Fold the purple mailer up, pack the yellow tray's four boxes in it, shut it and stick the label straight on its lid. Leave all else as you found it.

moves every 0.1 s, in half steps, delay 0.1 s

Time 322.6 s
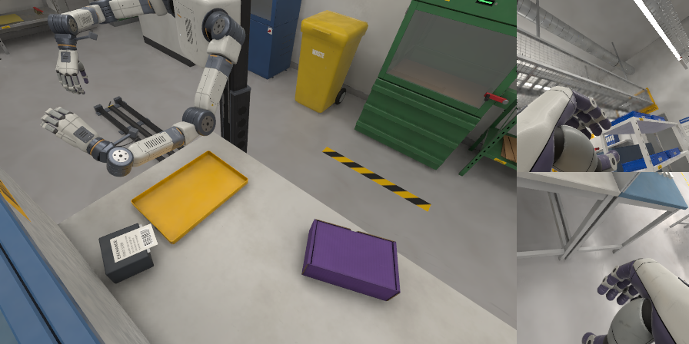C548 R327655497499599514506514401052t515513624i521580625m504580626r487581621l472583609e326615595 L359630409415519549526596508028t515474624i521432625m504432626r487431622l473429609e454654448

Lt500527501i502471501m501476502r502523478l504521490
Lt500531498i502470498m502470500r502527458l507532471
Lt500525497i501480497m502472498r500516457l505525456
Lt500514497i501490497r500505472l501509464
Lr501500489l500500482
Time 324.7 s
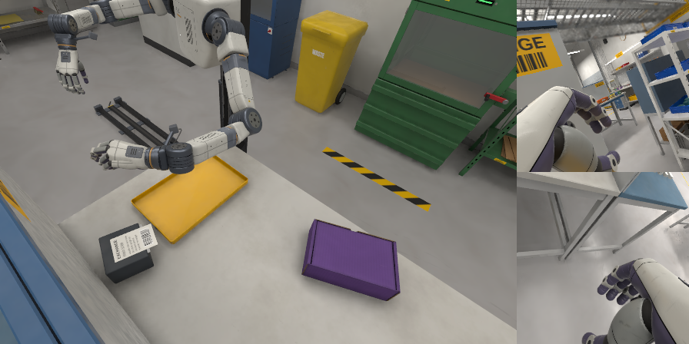C548 R327655497499599514506514401052t515513624i521580625m504580626r487581621l472583609e326615595 L403642379426566512567572521031t515475624i524429625m506429625r490460566l479461560e499647441

L585522441496476468500t501490498i499506499m500505499r500500499l500500499e560452493
L585520439494476468500t499504501i500498501m500498501r500500501l500500501e554450493
L585522441494476468500i500498500m500498500e548450493
L583522441496476470500e540450493
L581522441496476470500
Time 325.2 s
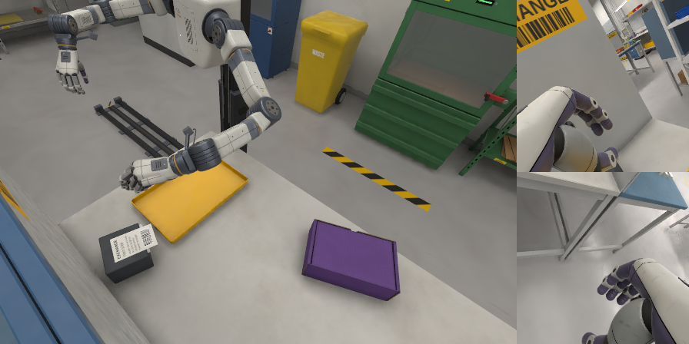C548 R327655497499599514506514401052t515513624i521580625m504580626r487581621l472583609e326615595 L426648363447585494579552534025t515473624i523432625m506432625r490460566l478461560e515634439

L575520445496478470500t500501500
L559516457496482476500
L542510471496488484500
L520506488498494492500
hold
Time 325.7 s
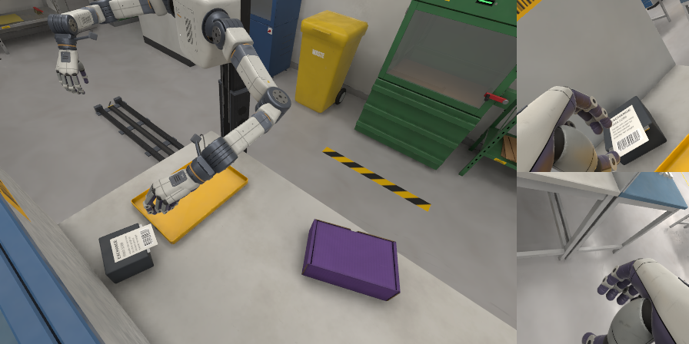C548 R327655497499599514506514401052t515513624i521580625m504580626r487581621l472583609e326615595 L444653350468593484581536546029t515475624i523431625m506431625r490460566l478461560e520625438

hold
hold
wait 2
L500498500
hold
hold
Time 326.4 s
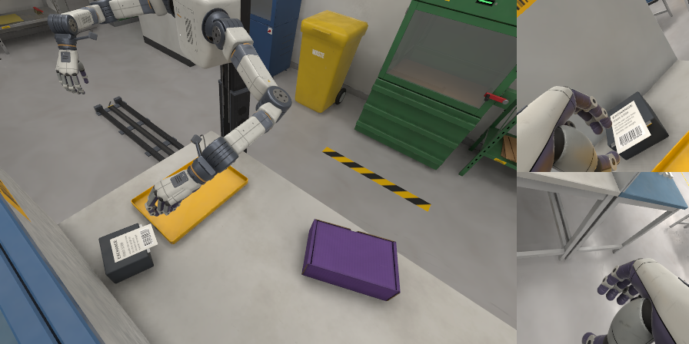C548 R327655497499599514506514401052t515513624i521580625m504580626r487581621l472583609e326615595 L445653350470594483581534547029t515475624i523431625m506431625r490460566l478461560e521624437

hold
L500514502494500512500
L502532504486502524500
L506552504480502536500
L508560502475500544500
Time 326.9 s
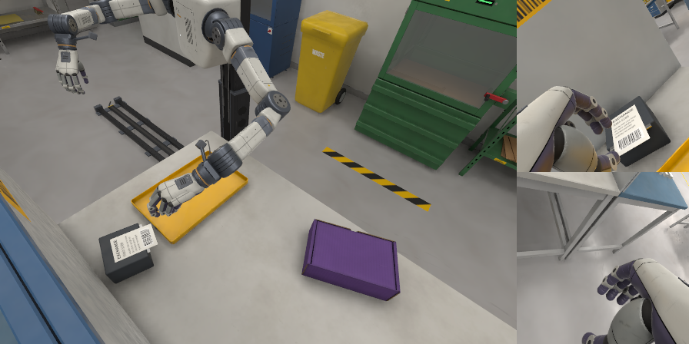C548 R327655497499599514506514401052t515513624i521580625m504580626r487581621l472583609e326615595 L445656350462590479578543545029t515475624i523431625m506431625r490460566l478461560e521630440

L502570500475498546500
L494572496475498542500
L486562492478500534500
L484554494484500526500
L490530496490500514500
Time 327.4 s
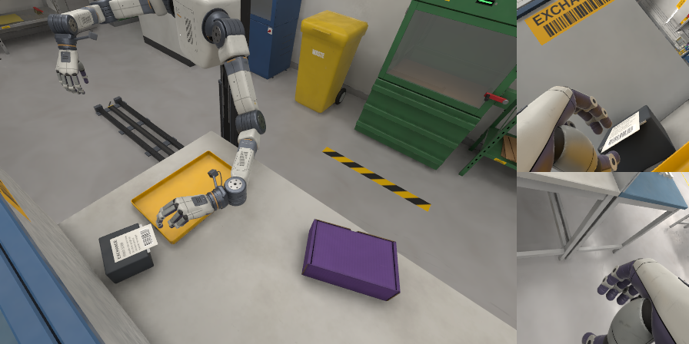C548 R327655497499599514506514401052t515513624i521580625m504580626r487581621l472583609e326615595 L443673349431561461553579531029t515475624i523431625m506431625r490460566l478461560e503657452

hold
L502498500500500500500
L500498500
L496500498t500496500i500504500m500504500
L486502492
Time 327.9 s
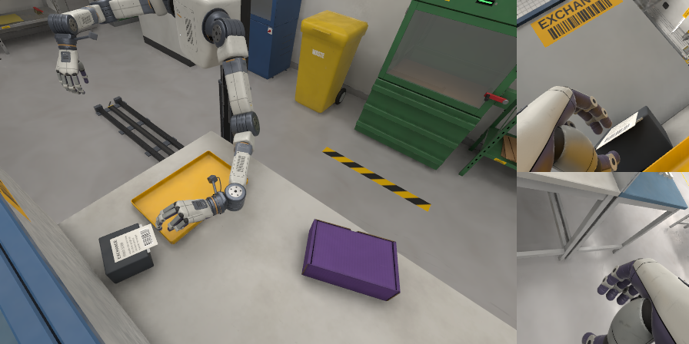C548 R327655497499599514506514401052t515513624i521580625m504580626r487581621l472583609e326615595 L442675348429557459550582529029t515475624i523431625m506431625r490460566l478461560e498659452

L476504486
L472504482t501491498i500503500m500503499r500500499l501500499
L470502482t500499500i500499500m500501500
L470502482t501492498i500503499m500504499r500500498
L474502484t499504501i500500501m500499501r499500500
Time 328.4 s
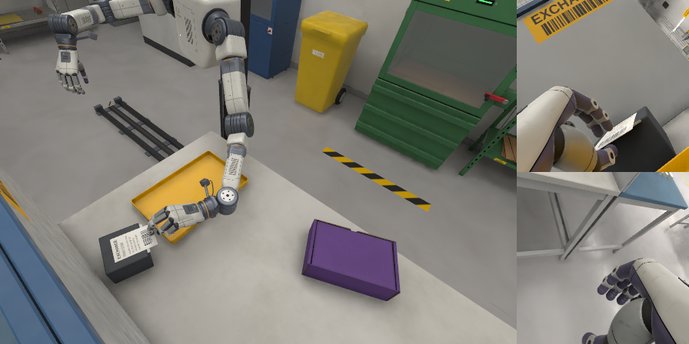C548 R327655497499599514506514401052t515513624i521580625m504580626r487581621l472583609e326615595 L435676344429557459550582529017t515468624i523435625m506436625r490460566l479461559e492657448

L484502490i500500501r500500501
Ll500500501
L500500500t500502500
hold
Lt500495500i500506500m500506500
hold
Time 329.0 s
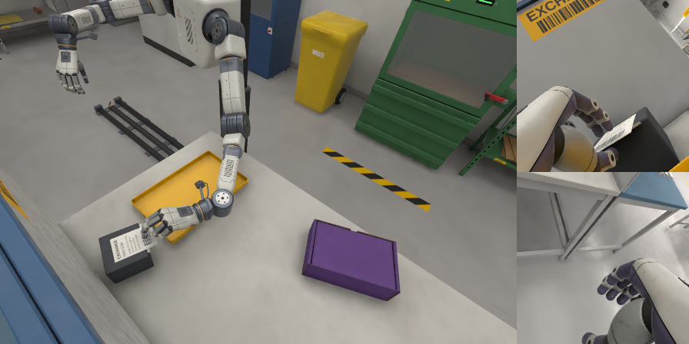C548 R327655497499599514506514401052t515513624i521580625m504580626r487581621l472583609e326615595 L433676343429558459550582529020t515471624i523436626m506435626r490460566l479461560e489655445

Li500507499m500506499
Lt500495500i500507500m500506500
Lt500496500i500506500m500505500
Lt500495500i500506500m500505500
Lt500495500m500505500
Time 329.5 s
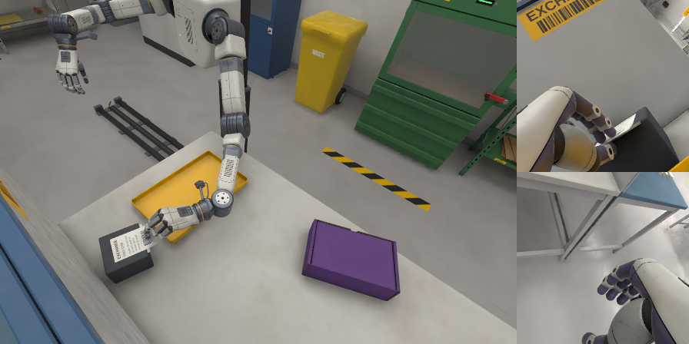C548 R327655497499599514506514401052t515513624i521580625m504580626r487581621l472583609e326615595 L433676343429557459550582529004t515464625i524446626m506445626r490460566l479461560e489655445

Lt500494500i500502499
Lt500496499i499504499m500502499
Lt501491497i498507498m500504497r500500498l500500498
Lt501486495i498509497m499507496r500500497l500500497
Lt502485494i498510496m499508496l501500497
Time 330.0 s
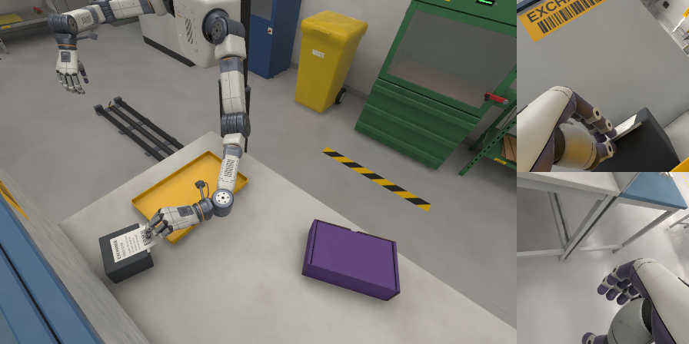C548 R327655497499599514506514401052t515513624i521580625m504580626r487581621l472583609e326615595 L433676343429557459550582529000t515462625i524447626m507446626r490460565l479461559e489655445

Lr500500497l501500497
Lr500500497
Ll500500498
Lr500500497l500500498
Ll500500498
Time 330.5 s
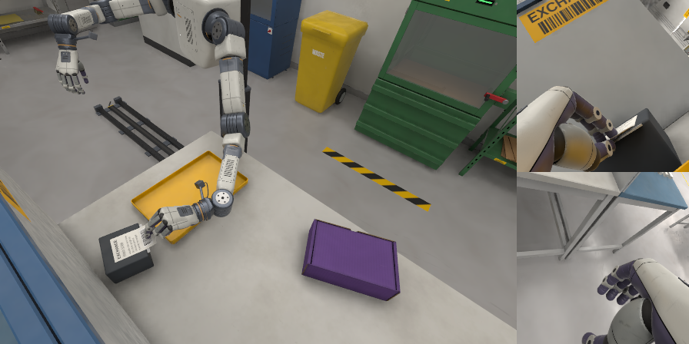C548 R327655497499599514506514401052t515513624i521580625m504580626r487581621l472583609e326615595 L433675343429557459549582528000t515460624i525448626m506447625r491460561l479461555e489655445

hold
L502500502r499499498l500499498
L504492504
L508484504e522502506
L512476508r500499499l500499499
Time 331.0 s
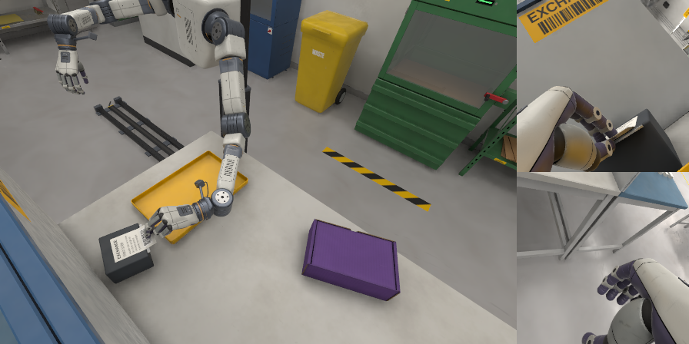C548 R327655497499599514506514401052t515513624i521580625m504580626r487581621l472583609e326615595 L433675343429557459550582529000t515460624i525448626m506448625r490460558l479460552e489655446

L520470512
L526466516
L532460518r500499499l500499499
L536452520
L540436521
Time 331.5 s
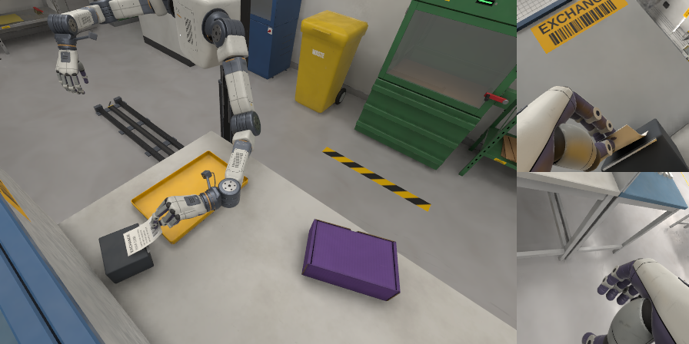C548 R327655497499599514506514401052t515513624i521580625m504580626r487581621l472583609e326615595 L439666346429558459550582529000t515459624i524449625m506448625r490458557l478458551e498657449

L540424523t501488496r500498499
L534428522e554484513
L526446516e542484507
L514470508e522490504
hold
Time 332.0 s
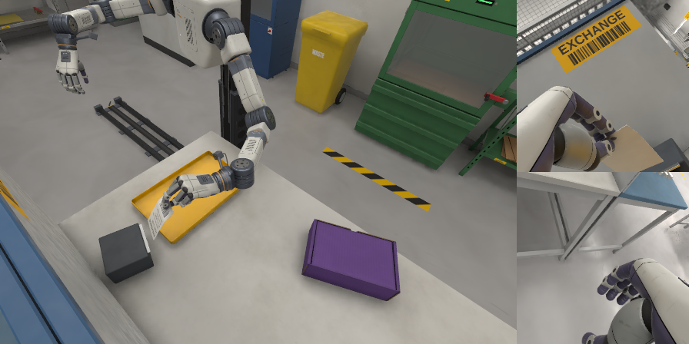C548 R327655497499599514506514401052t515513624i521580625m504580626r487581621l472583609e326615595 L448650351429558459550582529000t515460624i524450625m506448625r490457556l478458551e512654453

hold
hold
L480496516500502502500
L460494535498504504500
L441494553498504504500
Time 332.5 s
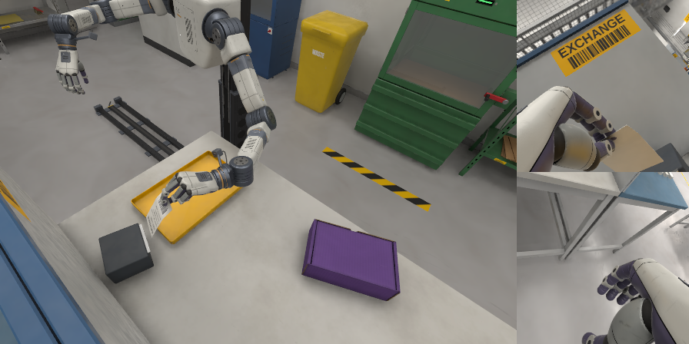C548 R327655497499599514506514401052t515513624i521580625m504580626r487581621l472583609e326615595 L446648354428557460549582528000t515460624i524450625m506448625r490457556l478458551e513654454

L429496563498504504500e502522530
L421498571498506504500
L421500571498508504500
L421500569498506504500
L419502571498506506500
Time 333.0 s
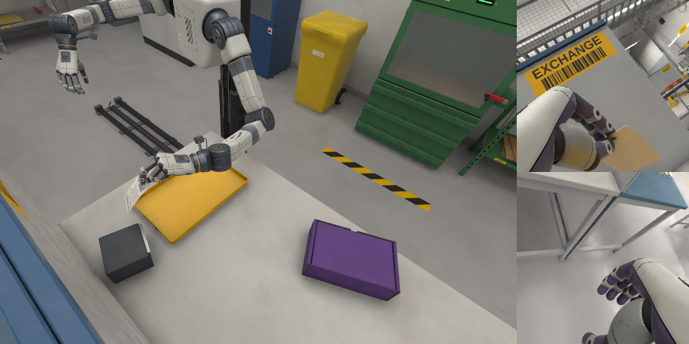C548 R327655497499599514506514401052t515513624i521580625m504580626r487581621l472583609e326615595 L426647371424554463548584524000t515460624i524450625m506448625r490457556l478458551e512660462

L423500569498506506500e488518518
L425500567498508506500e490512512
L439500555e490510508
L453500543500504502500e488510506
L474500522e494504502
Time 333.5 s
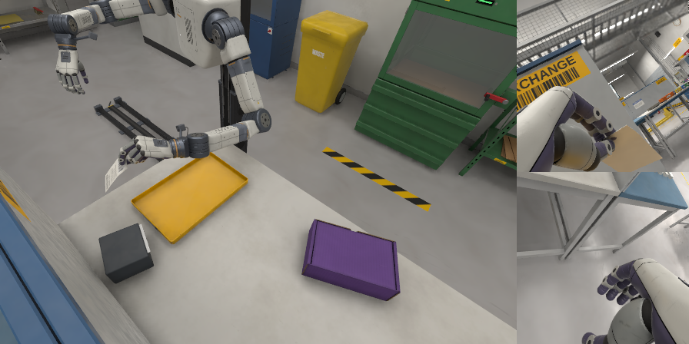C548 R327655497499599514506514401052t515513624i521580625m504580626r487581621l472583609e326615595 L407647388421550465546587521000t515460624i524450625m506448625r490457556l478458551e509665466

L490500508500502502500e496502502
L500500500
hold
hold
B500503505
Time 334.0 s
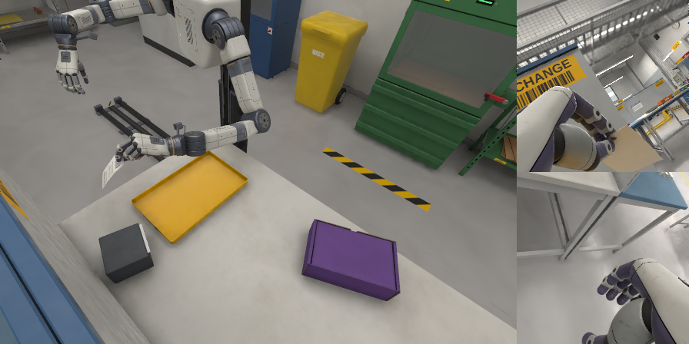C548 R327655497499599514506514401052t515513624i521580625m504580626r487581621l472583609e326615595 L405647390420549466545587520000t515460624i524450625m506448625r490457556l478458551e508665467

B499509513
B497515523
B495522532
B495528541
B495534549
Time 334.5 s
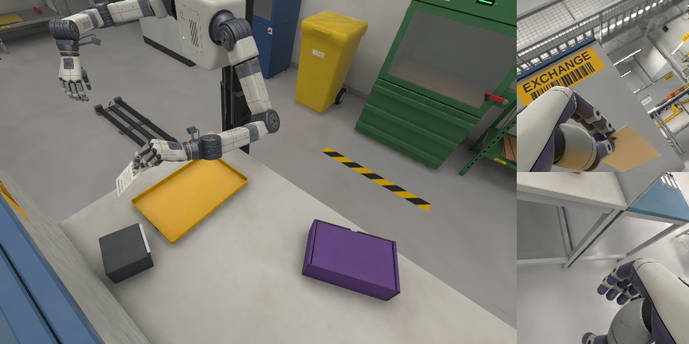C548 R338655483498599514514514402052t515513624i521580625m504580626r487581621l472583609e329615583 L424647381423550460544587524000t515460624i524450625m506448625r490457556l478458551e519665466

B495540557
B497546563
B499551569
B501555574
B504558578
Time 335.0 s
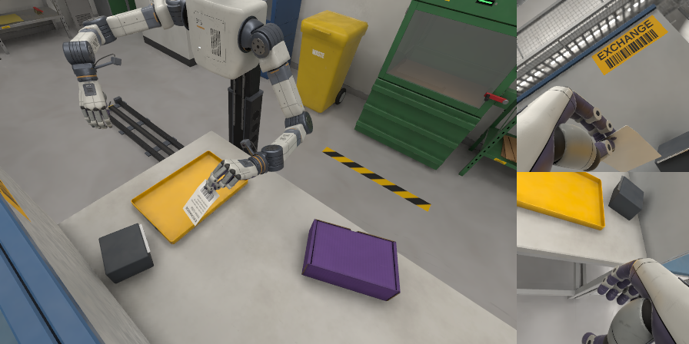C548 R376655441495599513536514408052t515513624i521580625m504580626r487581621l472583609e343615539 L483647362434550444537587533000t515460624i524450625m506448625r490457556l478458551e554665466

B507561581
Lt502489496m499507496 B511561582
B516560582
B519558581
L496500500 B522557580
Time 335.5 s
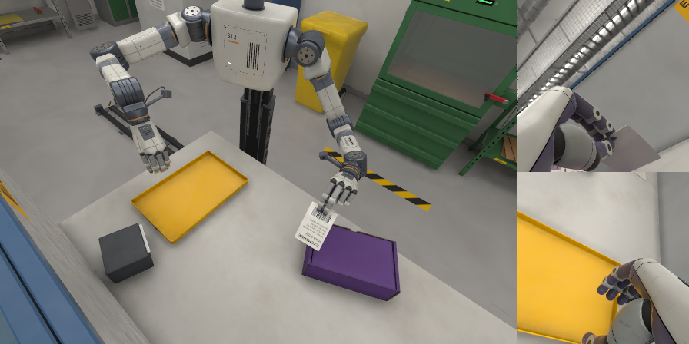C548 R436655392491599511562514423052t515513624i521580625m504580626r487581621l472583609e375615478 L562647349454549427525587543000t515460624i524450625m505448625r490457556l478458551e598665471

B524553577
B525547572
B526541568
B525536562
B523531554
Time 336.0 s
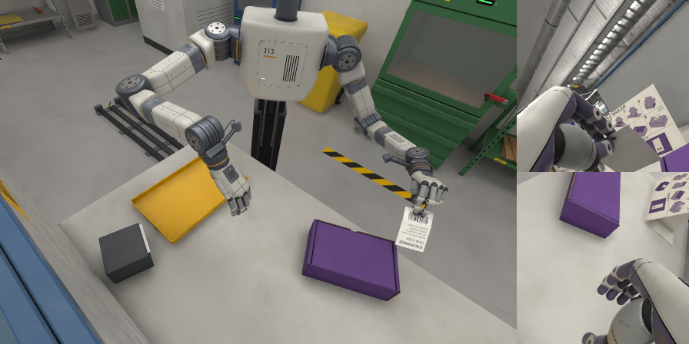C548 R496655359488599508580514442052t515513624i521580625m504580626r487581621l472583609e415615424 L628647351475549417513587548000t515460624i524450625m505448625r490457556l478458551e631665479

B521525547
B517519538
B513514529
B510509521
B506505511
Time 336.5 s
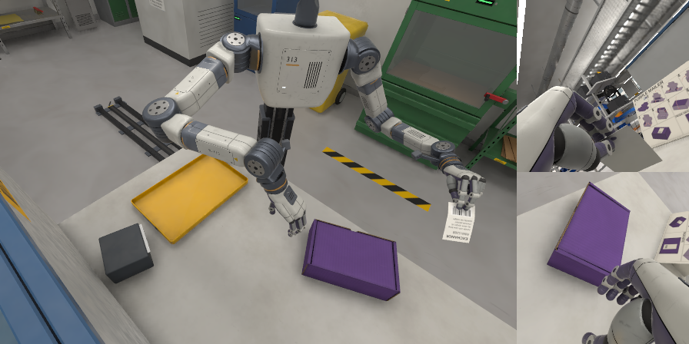C548 R529655346487599507588514455052t515513624i521580625m504580626r487581621l472583609e442615397 L661647359488549414505587549000t515460624i524450625m505448625r490457556l478458551e646665486

hold
hold
hold
hold
hold
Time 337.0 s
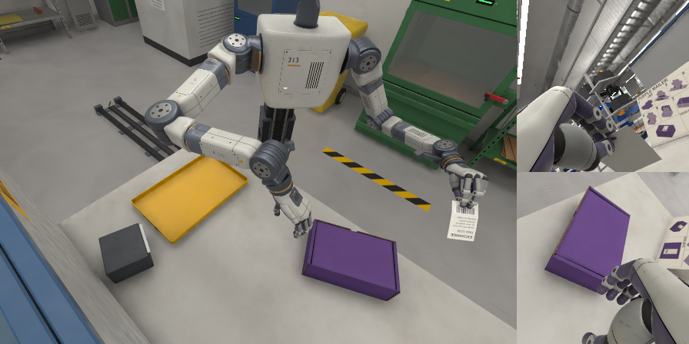C548 R530655346488599506589514456052t515513624i521580625m504580626r487581621l472583609e445615394 L663647359489549414505587549000t515460624i524450625m505448625r490457556l478458551e648665487

hold
hold
hold
R500498500e500506498 Le510504502
R500498500e500510498 L500498500e516506504
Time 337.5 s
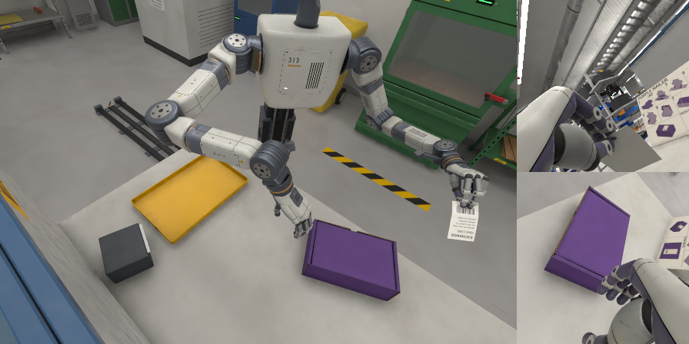C548 R531655346488599506589514456052t515513624i521580625m504580626r487581621l472583609e445615394 L663647359489549414505587549000t515460624i524450625m505448625r490457556l478458551e648665487

Re500512496 Le520508504
Re500512496 Le522506504
Re502516496 Le526508506
Re502518496 Lt501488496i497508497e530508506
Re502520494 Le532508506
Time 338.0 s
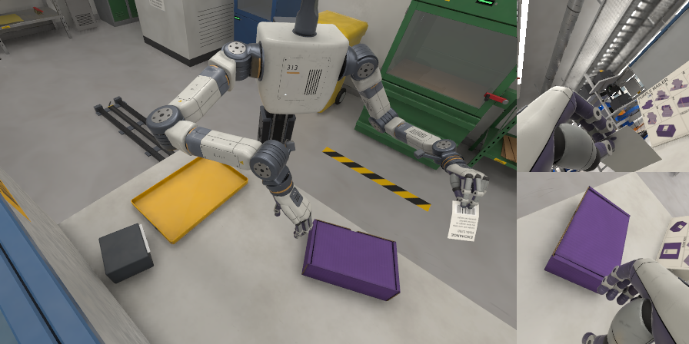C548 R531655346488599506589514456052t515513624i521580625m504580626r487581621l472583609e445618393 L663647359489550414505587549000t515460624i524450625m505448625r490457556l478458551e653667488

R500498500e504522494 Le534506506
Re504522494 Le536504506
Re504522494 Le538502505
Re506524494 Le538500505
Re506524494 L500498500e536496504
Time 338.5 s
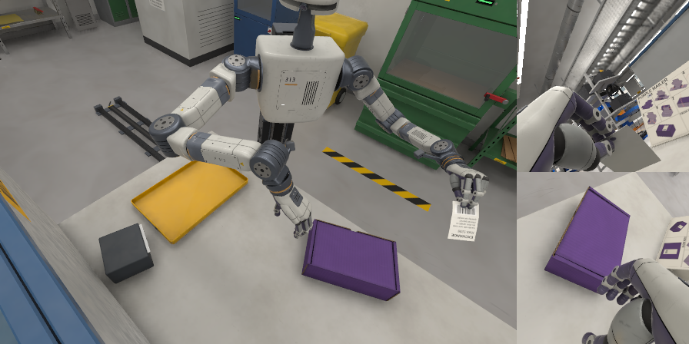C548 R531655346488599506589514456052t515513624i521580625m504580626r487581621l472583609e446624391 L663647359489550414505587549000t514460624i524450625m505448625r490457556l478458551e662669490

Re506522494 Le534496504
Re506520494 Le530498502
Re506522494 Le526504500
Re508522494 Le518514496
Re508522496 L500500500e512524492
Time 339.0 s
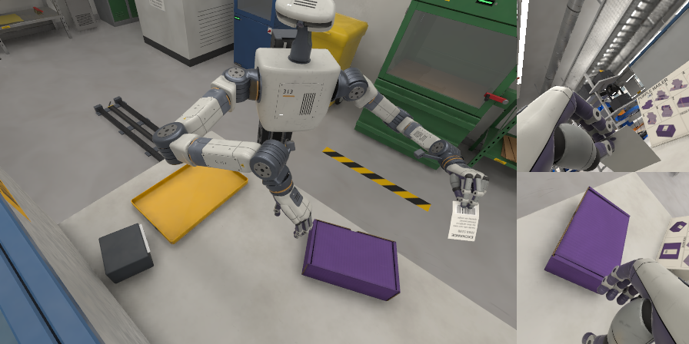C548 R531655346488599506589514456052t515513624i521580625m504580626r487581621l472583609e448630390 L663647359489550414505587549000t514460624i524450625m505448625r490457556l478458551e671668490

Re506520496 Le506528490
R500502500e506516496 L500500500e504528490
Re506514496 Le504522492
Re504512498 Le504518494
Re504508498 L500500500e502514494
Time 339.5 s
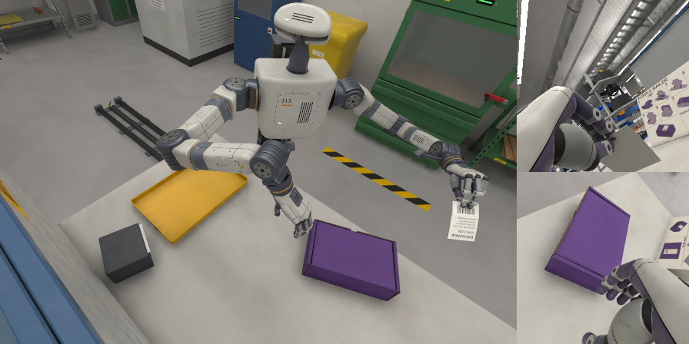C548 R531655346488599506589514456052t515513624i521580625m504580626r487581621l472583609e449635389 L663647359489550414505587549000t514460624i524450625m505448625r490457556l478458551e673675488

Le502510496
hold
hold
hold
hold
R512502490 L478504492500502500500
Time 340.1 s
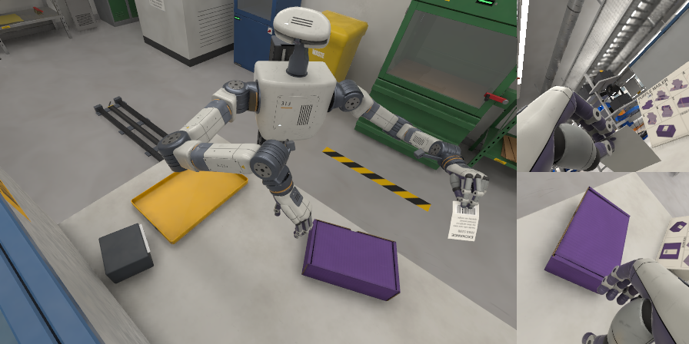C548 R531654346488599506589514456052t515513624i521580625m504580626r487581621l472583609e450636389 L663647359489549414505587549000t514460624i524450625m505448625r490457556l478458551e673677487

R526502478 L454504485498504502500
R534502470 L430504475496504502500
R536502468 L416504469496504502500
R542502465 L406504467496506502500
R545502463 L404504469496506502500
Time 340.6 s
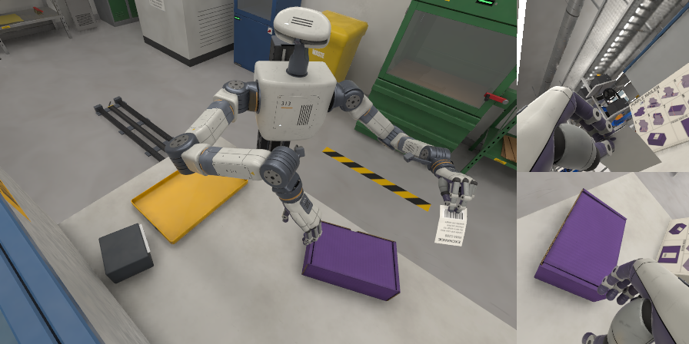C548 R537655340487599506589514456052t515513624i521580625m504580626r487581621l472583609e457636385 L649648354486548413505588547000t514460624i524450625m505448625r490457556l478458551e667687478

R542502465 L406504469496506502500
R538500467 L406504467496506502500
R532500472 L406504467496506502500
R528500478 L404504467496506504500
R516500488 L406504467494506504500e417538443
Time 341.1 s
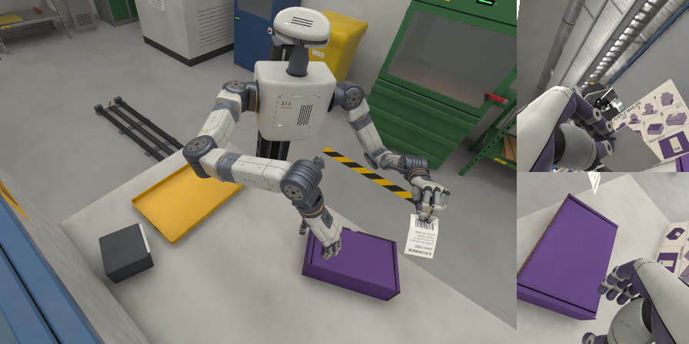C548 R548655331487599507589514456052t515513624i521580625m504580626r487581621l472583609e470634382 L624649346481544412506590544000t514460624i524450625m505448625r490457556l478458551e650701460

R504500496 L406504469494506502500
L404504469496506502500
R498500500 L406502469496506502500
L408504467496506502500
L412504469496504502500e436506467
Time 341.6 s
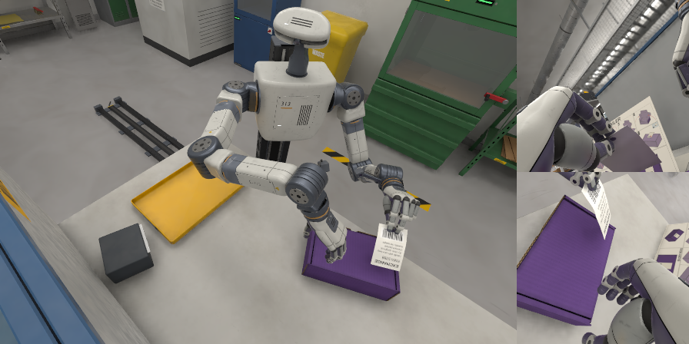C548 R549655329488599506589514456052t515513624i521580625m504580626r487581621l472583609e473633381 L598649337475540412506592540000t514460624i524450625m505448625r490457556l478458551e629709446

L426504475496504502500e458500475
L446502483498504502500e480496482
L472502490e494496490
hold
Lt500488495
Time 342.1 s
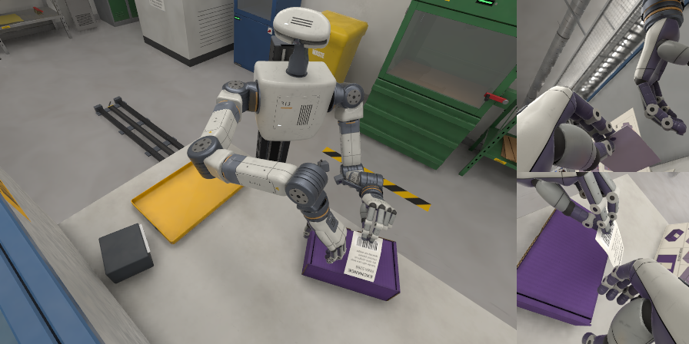C548 R550655329488599506589514456052t515513624i521580625m504580626r487581621l472583609e473633381 L581650331471537412506593537000t514460624i524450625m505448625r490457556l478458551e619709440

hold
L500500500
hold
hold
R498500498
hold
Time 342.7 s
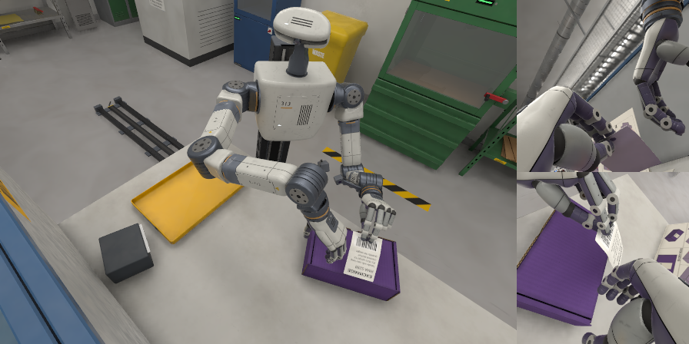C548 R550655329488599506589514456052t515513624i521580625m504580626r487581621l472583609e473633381 L581650331471538412506593538000t514460624i523450625m505449625r490457556l478458551e619709440

hold
hold
L506518506
L510532512
L512534518
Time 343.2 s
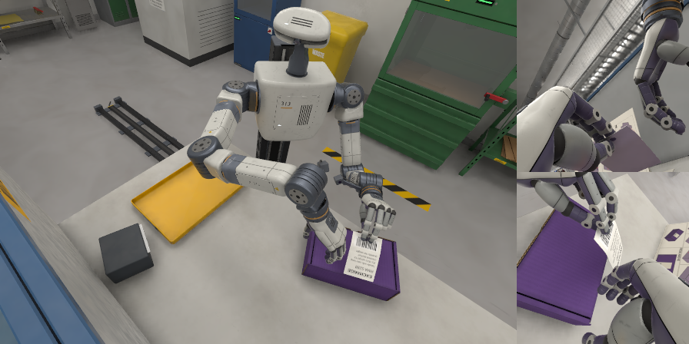C548 R549655329488599506589514456052t515513624i521580625m504580626r487581621l472583609e473633381 L581651331471538412506592538000t514460624i523450625m505449625r490457556l478458551e619709441

L508526522
L506524524
L506524524502500498500
L506526520506500498500
L506524518510500498500
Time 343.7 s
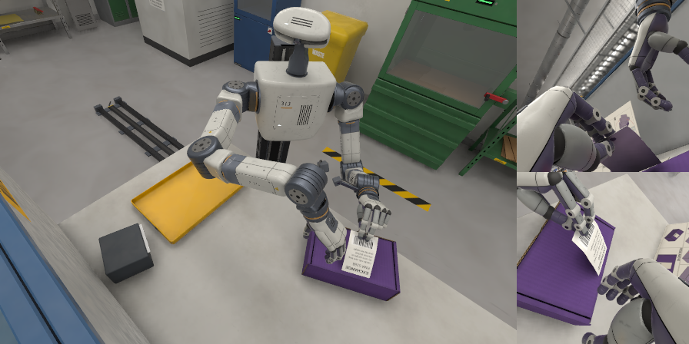C548 R549655329488599506589514456052t515513624i521580625m504580626r487581621l472583609e473633381 L583659337472538412506592538000t514460624i523450625m505449625r490457556l478458551e622712450

L504524514512500498500
L502524512512500496500
L502524510512500496500
L502520510510500496500
L502512506506500498500
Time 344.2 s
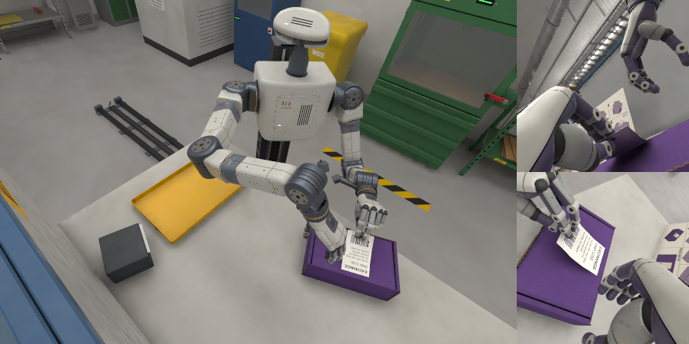C548 R549655329488599506589514456052t515513624i521580625m504580626r487581621l472583609e473633381 L585666341473547416509588547000t514460624i523450625m505449625r490457556l478458551e624713454

hold
hold
hold
R524508498
R550516493
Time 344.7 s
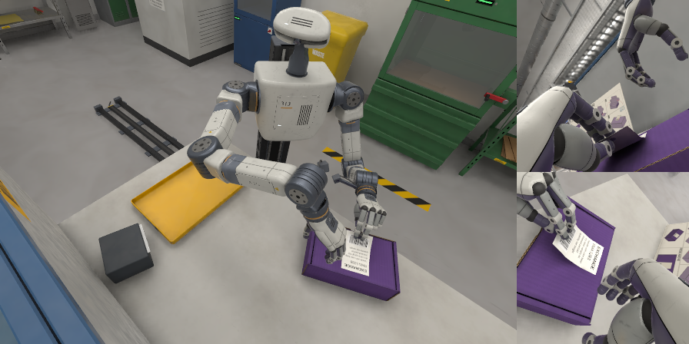C548 R549655329488599506589514456052t515513624i521580625m504580626r487581621l472583609e473633381 L585667342473550418510587549000t514460624i523450625m505449625r490457556l478458551e625713455

R576524491
R586530489e572494495
R580538491e570500497
R564542491498498500500
R538546495
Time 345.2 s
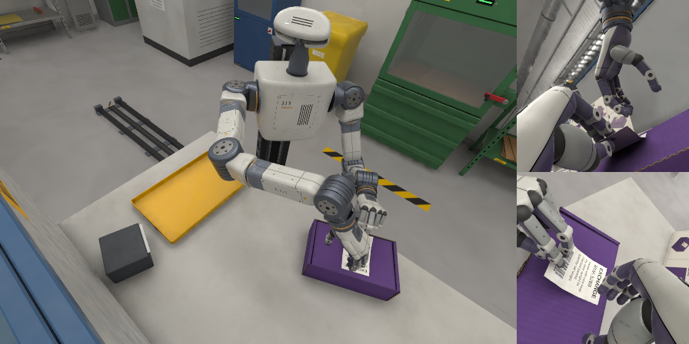C548 R567662327487599507589514456052t515513624i521580625m504580626r487581621l472583609e489633380 L585667342473550417509587549000t514460624i523450625m505449625r490457556l478458551e625713455

R514544498
R502536498
R498528500
R500516500
Ri500501500
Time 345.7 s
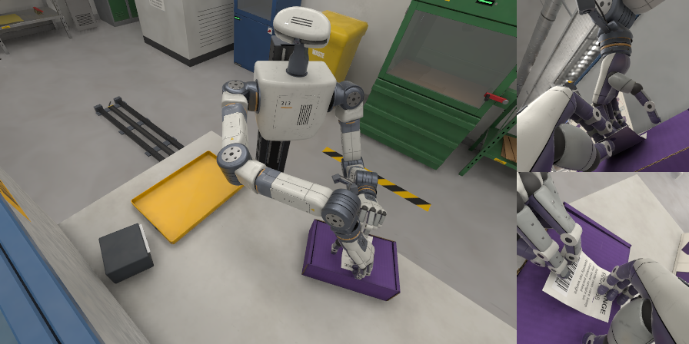C548 R572671326487599506589514457051t515513624i521580625m504580625r487581621l472583609e493638380 L585667342473550418510586549000t514460624i523450625m505449625r490457556l478458551e625713455

Lt501488496i498508496m501505497
Ri500502500m500502500
Lt501491497i498506497m500504498
Ri500503500 Lt500497499i499502499m499501499
Rm499503501 Lt500501500i500499500m499499500
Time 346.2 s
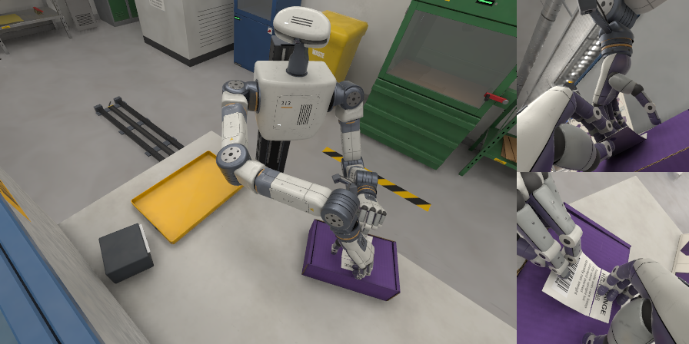C548 R573672326488599505589513456050t515513624i521579625m504579625r487581621l472583609e492639380 L585667342473550417510587549000t514460624i524450625m507449624r490457556l478458551e625713455

Ri500503501 Lt500503500i500497500m500497500
R498510500 Lt500505500i500495500m500495500
Ri500504501m500503501 Lt501511500i500487501m500490501r500502504l500502504
Rm500503501 Lt501511500m500491501l500501503
Lt502510500i500493500r500502507l501502506
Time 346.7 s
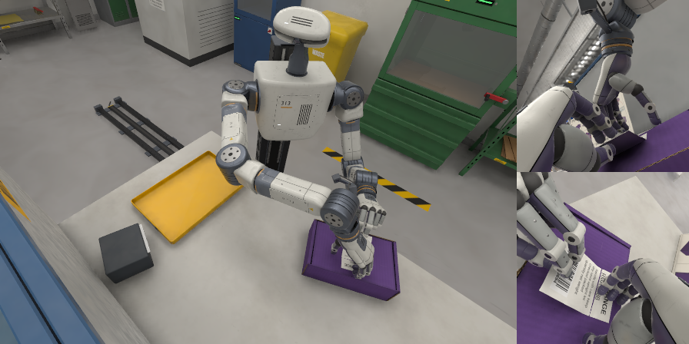C548 R572671326489599505589512456051t515513624i521579625m504580625r487581621l472583609e492639380 L585667342473550417510587549005t514465624i523446625m506445624r490457556l478458551e625713455

Rm500503501 Lt502506500m500497500r500501504
Ri500504500 Lr500500504l500500503
Lt502501500r500500502l500500502
Ri500505500 Lt502499500r500500502l500500502
Rm500504501 Lt502498500r500500502l501501502
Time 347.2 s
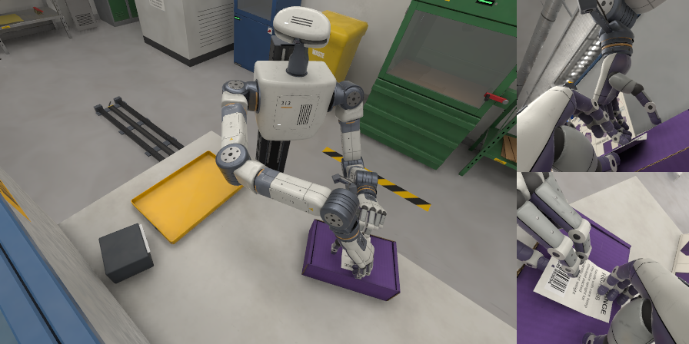C548 R572671326489599505589512456051t515513624i521579625m504580625r487581621l472583609e492639380 L585667342473550417510587549025t514477624i523437625m506436625r490459564l478460558e625713455

Lt502497500
Lt502497500r500501501
Lt502497500
L502502506
L506500520
